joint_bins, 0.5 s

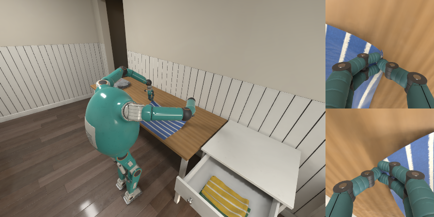R joints 75 54 -71 70 89 -63 -131, 610 -246 885, 24 19 -95, -93 33 -17, 0, tips 0 -5 144, 12 5 146, -12 3 145. L joints 100 55 -113 78 -77 49 56, 585 268 887, 22 -1 -97, 94 28 21, 0, tips 0 5 143, 12 -7 145, -12 -7 145. Torso joints 488. Base. Camera -380 -843 1666, 62 59 -52, 71 -70 5

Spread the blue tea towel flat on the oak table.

133 112 128 97 131 121 110 0 128 128 128 128 128 128 128 128 128 122 120 133 109 136 134 112 0 128 128 128 128 128 128 128 128 128 128 128 128 128
